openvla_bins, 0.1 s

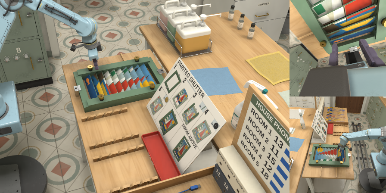R -243 -178 1641, 11 72 68, 19 66 -73, 50. Base. Camera 1968, 2 -74 -67

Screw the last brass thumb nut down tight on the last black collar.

116 132 117 128 123 130 176 128 128 128
